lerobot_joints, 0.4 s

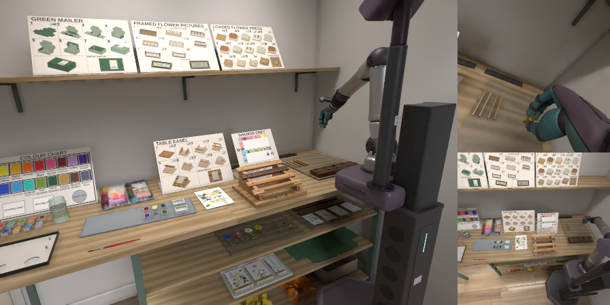R joints 14 9 -9 106 23 24 -23, 545 -146 288, 12 5 -99, 96 -28 10, 5, tips 15 36 124, 24 56 125, 6 57 125, -10 43 56, -22 42 51. Torso joints 690. Base. Camera -626 992 580, 88 -38 -27, -40 -91 -4
{"j1.pos": 13.5, "j2.pos": 9.5, "j3.pos": -9.3, "j4.pos": 105.9, "j5.pos": 23.5, "j6.pos": 23.8, "j7.pos": -22.8, "grip.pos": 6, "thumb_x.pos": 15.1, "thumb_y.pos": 36.0, "thumb_z.pos": 124.1, "index_x.pos": 23.6, "index_y.pos": 56.1, "index_z.pos": 125.0, "middle_x.pos": 5.5, "middle_y.pos": 56.6, "middle_z.pos": 125.0, "ring_x.pos": -10.3, "ring_y.pos": 42.6, "ring_z.pos": 55.7, "little_x.pos": -22.0, "little_y.pos": 41.7, "little_z.pos": 51.2, "t1.pos": 689.8, "forward.pos": 0.0, "left.pos": 0.0, "turn_left.pos": 0.0}

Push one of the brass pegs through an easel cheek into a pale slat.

{"j1.pos": -18.2, "j2.pos": 6.1, "j3.pos": -23.0, "j4.pos": 111.7, "j5.pos": -22.5, "j6.pos": 18.4, "j7.pos": 40.9, "grip.pos": 0, "thumb_x.pos": 14.7, "thumb_y.pos": 46.2, "thumb_z.pos": 121.0, "index_x.pos": 22.7, "index_y.pos": 51.7, "index_z.pos": 123.6, "middle_x.pos": 5.5, "middle_y.pos": 50.9, "middle_z.pos": 122.4, "ring_x.pos": -10.7, "ring_y.pos": 42.1, "ring_z.pos": 56.1, "little_x.pos": -21.3, "little_y.pos": 40.9, "little_z.pos": 52.1, "t1.pos": 689.8, "forward.pos": 0.0, "left.pos": 0.1, "turn_left.pos": 0.0}
